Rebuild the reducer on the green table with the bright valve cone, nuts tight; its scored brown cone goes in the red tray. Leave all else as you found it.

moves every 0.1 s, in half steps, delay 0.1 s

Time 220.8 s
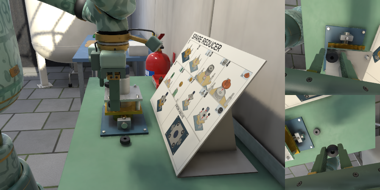C523 R484558368500600500512500401026e461467309 L472567428500600500600500499036e442510494

L499498498500426500500
L500498500500392500500e504490500
L500498500500380500500
L497500499500378500500
L497498499499376498500
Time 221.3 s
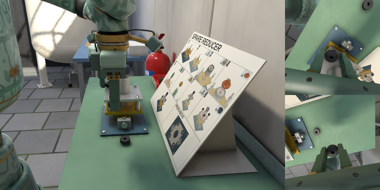C523 R484558368500600500512500401026e461467309 L472567428499600501586500552036e443508493

L500498500499376498500
L500500500500378500500
L500500500498378501500
L500498500498378501500
L498498501500378500500
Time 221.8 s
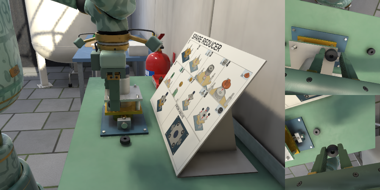C523 R484558368500600500512500401026e461467309 L472568428499600500493500600036e445503494

L497498499500376500500
L499500498500376500500
L500500500500378500500
L500498500498378501500
L498498501498378501500
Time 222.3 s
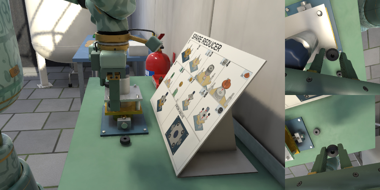C523 R484558368500600500512500401026e461467309 L472568428500600500404500528036e446498494

L500498500500378500500
L497500499500378500500
L499498498498376501500
L498498501498376501500
L500498500500378500500
